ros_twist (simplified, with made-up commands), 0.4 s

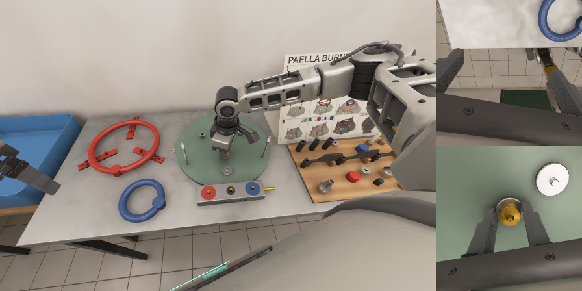R 410 -174 882, 0 0 -100, -74 68 0, 33. L 366 255 1066, 0 0 -100, -50 -87 0, 110. Base. Head -22 52. Camera 110 -28 1340, 58 -23 -78, -37 -93 0

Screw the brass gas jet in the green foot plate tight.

right_twist: {linear: {x: 0.000, y: 0.000, z: 0.000}, angular: {x: 0.00, y: 0.00, z: 0.02}}
right_gripper: {position: 0.018}
left_twist: {linear: {x: 0.000, y: 0.000, z: 0.000}, angular: {x: 0.00, y: 0.00, z: 0.00}}
left_gripper: {position: 0.110}
cmd_vel: {linear: {x: 0.000, y: 0.000}, angular: {z: 0.000}}
head: {pan: 0.00, tilt: 0.00}
